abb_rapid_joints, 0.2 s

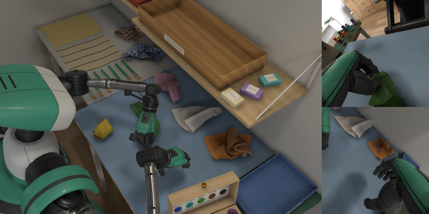R joints 70 78 -52 141 61 -77 55, 441 -208 129, 1 0 -100, 99 11 1, 60, tips 15 9 124, 21 84 125, 4 84 125, -13 85 121, -27 87 109. L joints 77 23 -67 81 106 -95 -84, 453 8 37, -6 -5 -100, 76 64 -7, 0, tips 16 -43 122, 20 -59 125, 4 -57 124, -13 -55 122, -27 -56 109. Torso joints 171. Base. Camera 79 -652 1092, 38 54 -75, 82 -57 1
T_ROB_R: MoveAbsJ [70.2,78.0,-51.7,140.7,60.5,-76.9,55.2], vmax, fine, tool0;
T_ROB_R: g_MoveTo 59.9;
T_ROB_R: Set_thumb [15.2,9.4,124.3];
T_ROB_R: Set_index [21.0,84.2,125.2];
T_ROB_R: Set_middle [4.0,84.4,125.1];
T_ROB_R: Set_ring [-12.9,84.5,121.2];
T_ROB_R: Set_little [-27.2,87.2,109.2];
T_ROB_L: MoveAbsJ [77.3,23.3,-67.0,81.4,106.3,-94.8,-83.6], vmax, fine, tool0;
T_ROB_L: g_MoveTo 0.2;
T_ROB_L: Set_thumb [15.6,-42.8,122.1];
T_ROB_L: Set_index [20.4,-58.6,124.9];
T_ROB_L: Set_middle [3.7,-57.3,124.1];
T_ROB_L: Set_ring [-12.6,-54.5,121.8];
T_ROB_L: Set_little [-27.1,-56.0,109.1];
Set_torso [170.9];
Set_base [0.0,0.0,0.0];

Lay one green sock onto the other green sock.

T_ROB_R: MoveAbsJ [70.3,78.0,-51.6,140.7,60.7,-77.0,55.1], vmax, fine, tool0;
T_ROB_R: g_MoveTo 59.8;
T_ROB_R: Set_index [20.9,83.9,125.1];
T_ROB_R: Set_middle [4.0,84.8,125.1];
T_ROB_L: MoveAbsJ [77.7,23.3,-67.7,81.4,107.9,-94.3,-83.3], vmax, fine, tool0;
T_ROB_L: g_MoveTo 0.0;
T_ROB_L: Set_thumb [16.9,-52.7,118.1];
T_ROB_L: Set_index [20.6,-50.7,122.5];
T_ROB_L: Set_middle [3.9,-56.2,124.0];
T_ROB_L: Set_ring [-12.6,-55.1,121.8];
T_ROB_L: Set_little [-27.0,-56.0,109.1];
Set_torso [170.0];
Set_base [-0.2,0.2,0.0];
